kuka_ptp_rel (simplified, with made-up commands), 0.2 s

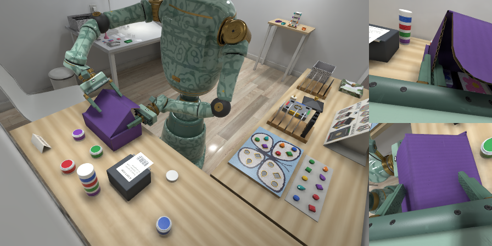R joints 85 27 -97 67 152 -73 -38, 527 -54 959, -20 68 -71, 96 -2 -28, 103. L joints 36 21 -79 93 -31 -84 123, 521 64 893, 100 0 -8, -1 -100 -1, 2. Torso joints 363. Base. Camera 885 620 1496, -61 -43 -66, -65 76 10

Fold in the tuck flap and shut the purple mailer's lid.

R: PTP_REL {A1 -2.56, A2 -0.27, A3 4.13, A4 -0.59, A5 -5.45, A6 -0.16, A7 -0.41}
R: GRIP(66.9)
L: PTP_REL {A1 0.10, A2 -0.11, A3 0.01, A4 -0.20, A5 0.08, A6 0.11, A7 -0.05}
L: GRIP(0.2)
